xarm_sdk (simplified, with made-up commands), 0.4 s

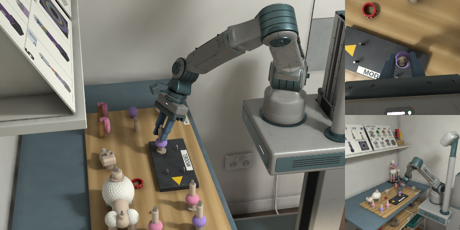R 500 83 98, 39 19 -90, 43 -90 0, 29. Camera 680 1471 1037, -13 -84 -53, -99 15 0
arm.set_servo_cartesian([500.1, 82.8, 97.8, -180.0, -25.7, 25.6])
arm.set_gripper_position(220)

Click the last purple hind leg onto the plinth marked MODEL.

arm.set_servo_cartesian([498.6, 82.2, 105.1, -180.1, -25.8, 25.6])
arm.set_gripper_position(236)
